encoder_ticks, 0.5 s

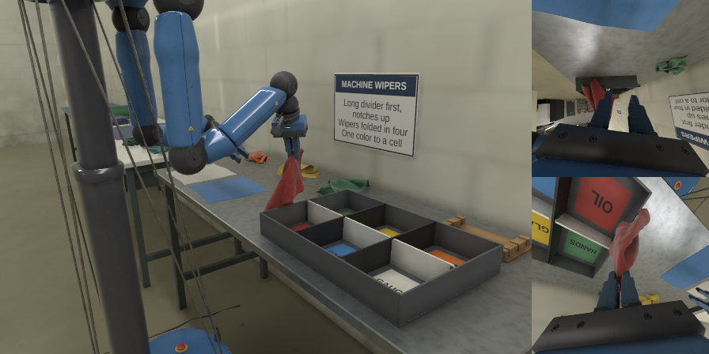R joints 5 -8 133 14 -109 -40, 406 -190 238, 28 21 -94, -67 75 -3, 11. L joints 27 -5 98 59 -100 -111, 425 180 159, 26 -81 -52, 95 13 27, 30. Torso joints 816. Base. Camera -264 -1117 512, 50 82 -29, 85 -53 -5
2100,1953,3566,2209,808,1592,11,2356,1987,3167,2717,915,791,30,816,0,0,2048

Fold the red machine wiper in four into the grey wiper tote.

1995,1975,3585,2213,842,1498,6,2334,2031,3078,2792,884,831,30,816,0,0,2048
